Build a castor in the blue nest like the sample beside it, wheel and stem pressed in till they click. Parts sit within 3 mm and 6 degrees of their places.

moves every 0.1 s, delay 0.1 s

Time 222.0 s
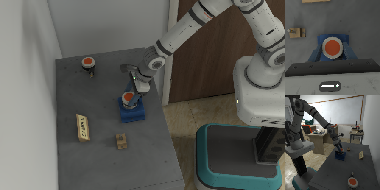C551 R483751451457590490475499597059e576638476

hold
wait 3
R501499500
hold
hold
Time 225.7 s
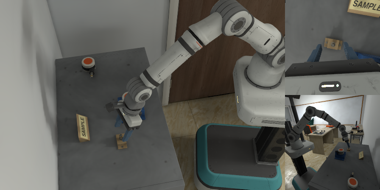C551 R477757411469594485455500589052e565654457

R499517500
R500512500
hold
R500502500
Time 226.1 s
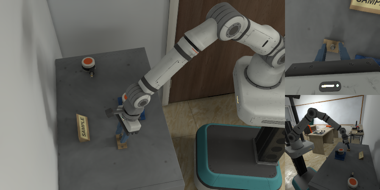C551 R476763411469594485455500589034e563657456

hold
hold
R500499500500500500466
hold
hold
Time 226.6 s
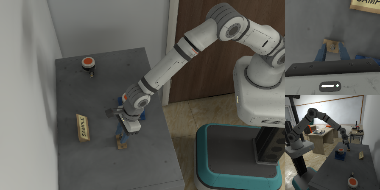C551 R476763411469594484455500589030e563657456

hold
hold
hold
hold
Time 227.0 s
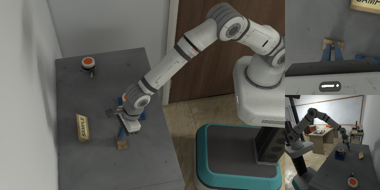C551 R476763411469594484455500589009e563657456

hold
R500498500
R500489501501499500500
R502478502504497499500
R507477507512490498500
R511481514521484496500
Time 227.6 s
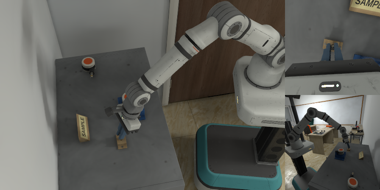C551 R477757412471595487452497588009e565654456

R515488519527479495500
R518491522529477494500
R520493523529477494500
R519493524529477494500
